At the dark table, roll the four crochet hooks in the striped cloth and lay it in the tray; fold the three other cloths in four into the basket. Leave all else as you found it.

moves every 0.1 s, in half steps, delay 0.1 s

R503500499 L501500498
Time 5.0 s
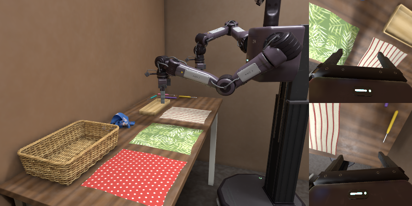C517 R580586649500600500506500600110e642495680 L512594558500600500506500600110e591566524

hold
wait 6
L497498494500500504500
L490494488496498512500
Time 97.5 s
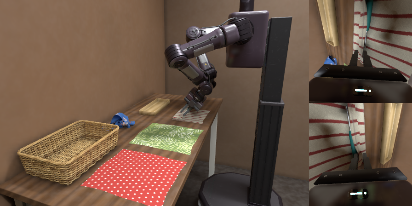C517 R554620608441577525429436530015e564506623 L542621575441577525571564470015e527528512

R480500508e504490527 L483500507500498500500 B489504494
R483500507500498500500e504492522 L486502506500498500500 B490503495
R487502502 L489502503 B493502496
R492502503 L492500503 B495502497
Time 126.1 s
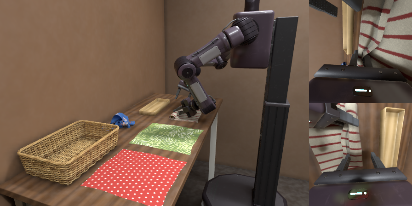C517 R542610607461592501414464536064e619553662 L531622585425547547543588482015e538542514

Re466442527
Re466442523
Re466440518
Re464438513
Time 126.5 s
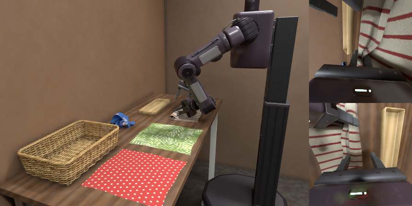C517 R542610607461592501414464536064e612541668 L531622585425547547543588482015e538542514

Re464438508
Re464440504
Re462436499
R500500500498500495500e467446494
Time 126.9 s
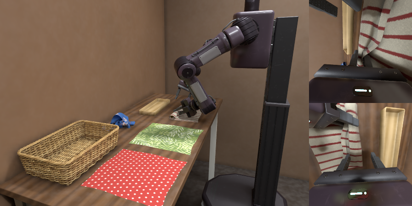C517 R542611607461592501414464536064e604527670 L531623585425547547543588482015e538542514

R499502502494500481500e476466494
R499504502488500471500
R499504502485500468500
R501504498486500466500
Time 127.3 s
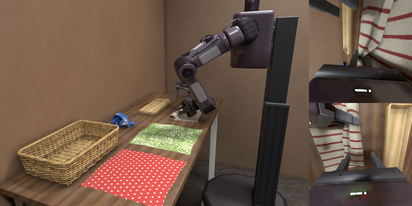C517 R542611608476597495410480538064e598519669 L531622585425547547543588482015e538542514

R504504497486500466500e474494477
R501504498485500468500
R502504501487500468500e468496470
R503502499487498468500
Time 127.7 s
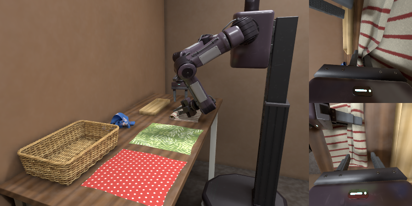C517 R542612607501599484408508539064e594518665 L531622585425547547543588482015e538542514

R501500498486500470500e465488464
R502500496489500474500
R503500499492500480500e472488467
R503500499495500488500
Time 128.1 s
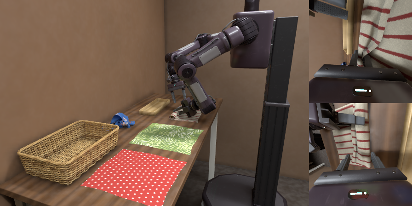C517 R542612607523594475412531537064e586516657 L531622585425547547543588482015e538542514

hold
hold
R502506501
R500512500501500503500
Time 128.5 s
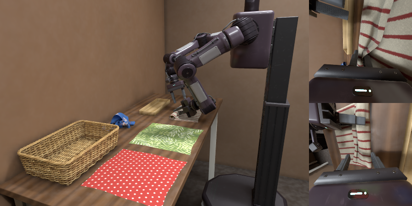C517 R542611607526593474413534536064e584515654 L531622585425547547543588482015e538542514

R499518502503500506500
R499524502503500506500
R499526502503500508500
R498526499503500508500
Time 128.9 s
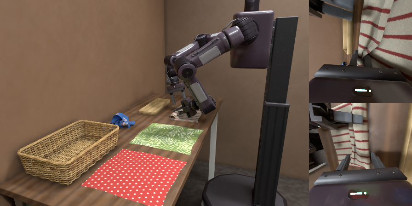C517 R541616608522594476412530537064e585517655 L531622585425547547543588482015e538542514

R500524500503500506500
R501522498
R504518497
R503516499
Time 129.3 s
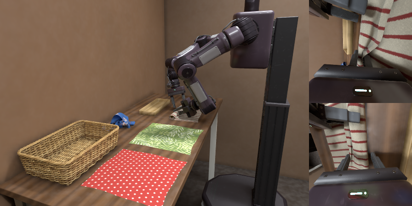C517 R541621608519596477411526537064e585519655 L531622585425547547543588482015e538542514

R503514499
R504514500
R504510500
R503508499499500502497
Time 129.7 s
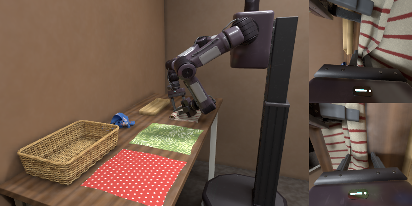C517 R542624608519596477411526537064e585521654 L531622585425547547543588482015e538542514

R504504497
R505502498
R505502498
R504502497500500500497
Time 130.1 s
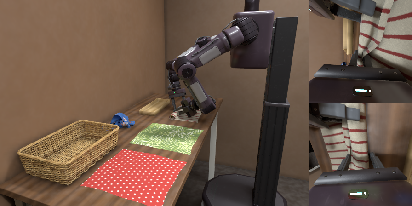C517 R542624607518596477411526537061e586522655 L531622585425547547543588482015e538542514

R504502497
R505502498500500500497
R505504498
R505504498500500500497
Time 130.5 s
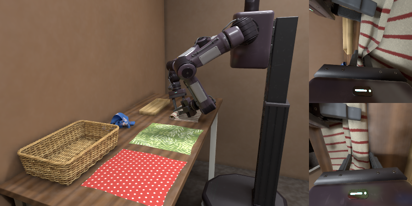C517 R543625607518596477411526537055e586522655 L531622585425547547543588482015e538542514

hold
R504502497502500501497
R505502498
R505502498500500500497
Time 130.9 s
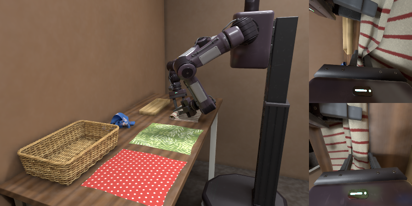C517 R543625607518596478411525537049e586522655 L531622585425547547543588482015e538542514

hold
R503502499500500500497
hold
R501502498500500500497
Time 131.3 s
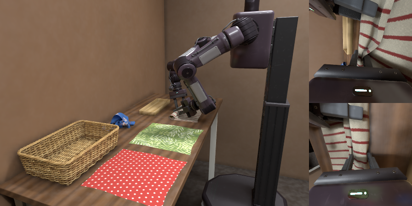C517 R544625607518596477411526537043e587522655 L531622585425547547543588482015e538542514

hold
R503500499500500500497
hold
R502500501500500500497
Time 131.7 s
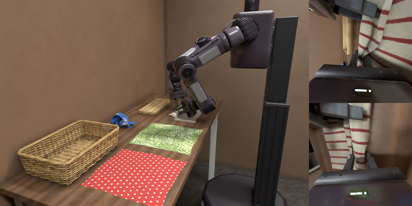C517 R544625606518596477411526537037e586522655 L531622585425547547543588482015e538542514

hold
R500502500500500500497
Re497496496
R503502499500500500497
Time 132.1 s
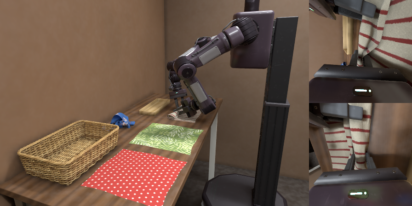C517 R544625607518596477411526537031e586522655 L531622585425546547543588482015e538542514

hold
R501502498500500500497 L503502499500500500497
hold
hold
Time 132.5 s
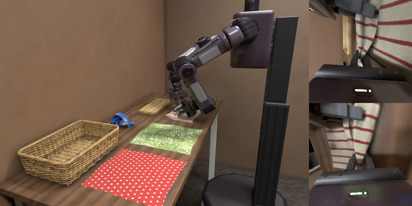C517 R544625607519596477411526537026e586522655 L531622585425546547543588482013e538542514

hold
L503500499500500500497
hold
hold
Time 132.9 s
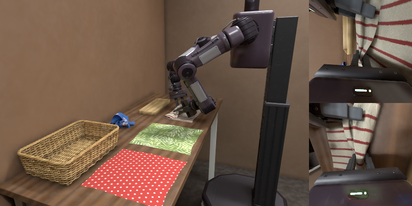C517 R544625606519596477411526537026e586522655 L531622585425547547543588481010e538542514

hold
hold
hold
R502502501501500503503 Le503508490
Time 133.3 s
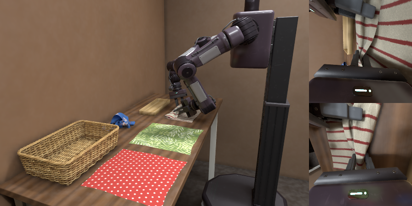C517 R544625606519596477411526537026e586522655 L531622585425546547543588481010e538542514

R500502500503500506507 L503502499500498500508
R497504501505500512500 L503500499e506510485
R496504503506500514512 L500500500503500499514e507508479
R496506503506500514500 L501500498e506508480
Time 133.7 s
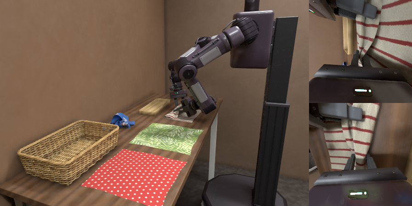C517 R543626607513597480410520538038e587522656 L531622585425547547543588481010e538543512

R495504502505500516507 L501498498503500499511e504508484
R491504504507500517500 Le503506486
R490504506508500515506 L500498500e505506487
R488504505505500512500 L499498502e506506485
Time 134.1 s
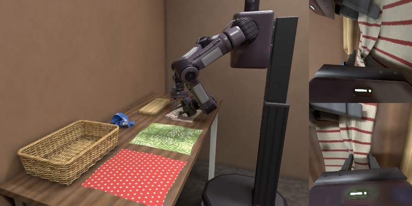C517 R541626608501599485408507538051e590521659 L531621585425546547543588482026e539545509

R486502506503500511504 L497500501e506508485
R486502506 L497502501e505506487
R486502506501500503503 L497502501e505506487
R484500505 L495500502e505506487
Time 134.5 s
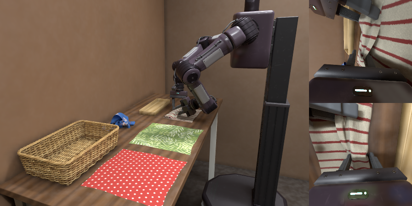C517 R538627609495599487408500539058e590521660 L530621585425546547543588482026e540547506

R486500506 L495500502e506506485
R486500506 L495500502e506506488
R486502506 L495502502e506506488
R486502506 L495502504e506506488
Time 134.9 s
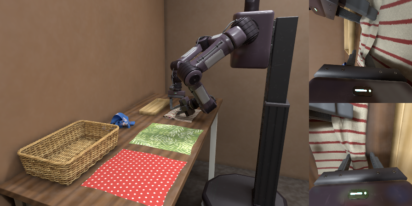C517 R534626611495599487408500539058e589521659 L528621586425546547543588482026e541548503

R487502504 L494500503e506506488
R491500504 Le506506488
R496500503 L498502499
L502502501500500500500
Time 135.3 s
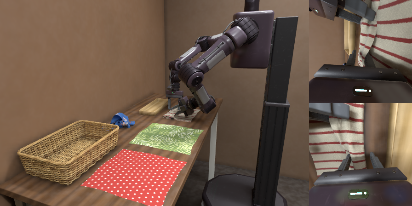C517 R532626612495599487408500539058e588521657 L527621586425546547543588482026e543549500

R500502500 L502500501
hold
hold
hold
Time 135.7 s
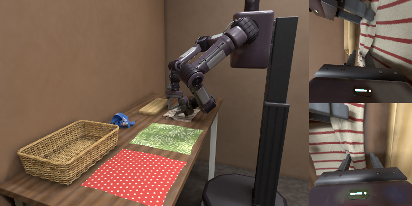C517 R531627612495599487408500539058e588521657 L527621587425546547543588482026e543549500

hold
hold
L505498498e506506492
L509496496e511510488
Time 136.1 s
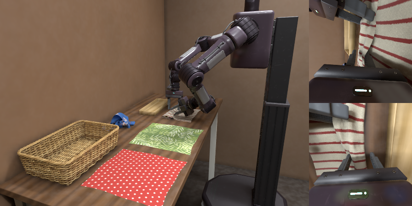C517 R531627612495599487408500539058e588521657 L527621587425546547543588482026e543549500

L515494492e511510488
L521490490e512512490
L525488491e515514488
L526488489e518516482
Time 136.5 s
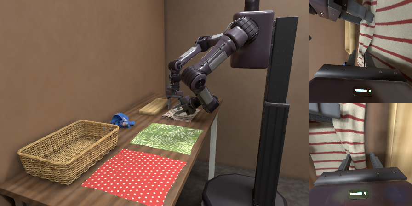C517 R531627612495599487408500539058e588521657 L530619585425547547543588482026e545552497

L522486489499500497500e514508478
L515484488497500492497e503496472
L506480488495502484500
L496478487492502476500
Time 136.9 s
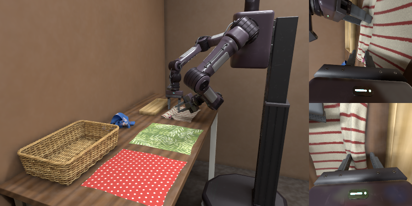C517 R531627612495599487408500539058e588521657 L534616583428551547548586480026e548553492

L491480486491504473500
L493482487491504473497
L492484489492502476500e523478429
L489490487493502478497e537494438
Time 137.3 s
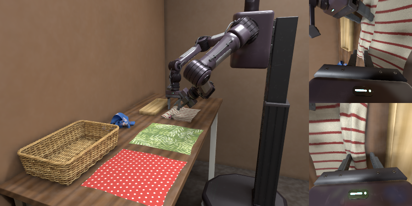C517 R531627612495599487408500539058e588521657 L532611580440567544563574474021e546543478

L487496486494504477500e537504454
L485502485492504476500e529510475
L481504484491504473500
L477504484492504471497
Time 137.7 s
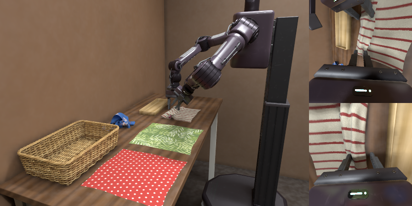C517 R531627612495599487408500539058e588521657 L528610577453578541574560470018e553544468

L476506481491504470500
L477508479490504468500
L479510480489502465500
L479512480489502465500
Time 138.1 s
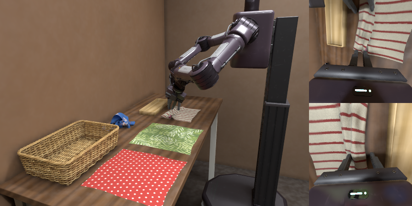C517 R531627612495599487408500539058e588521657 L522611573475589537585539465015e551545471

L481518481491502466500
L483522480492502467497
L485522481493502469500
L486520484494502472500e476492533
